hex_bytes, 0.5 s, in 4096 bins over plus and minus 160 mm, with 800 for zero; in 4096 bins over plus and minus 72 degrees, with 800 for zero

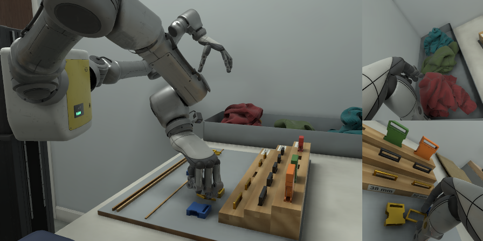R 51 299 636, 3 100 -4, 57 -5 -82, 10, tips 17 31 122, 18 67 124, 7 48 73, -11 43 66. L 142 35 1307, 0 100 0, -100 0 3, 104, tips 9 10 133, 25 -112 135, 6 -113 135, -11 -113 131. Base. Camera 329, 0 19 98, 100 0 0

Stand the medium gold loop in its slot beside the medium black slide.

87B21D6877FC7E49C2FFF8008008008067F47FB80180E7DA80081A7D87F8801802800800800000800800800800800800800800800800800800800800800
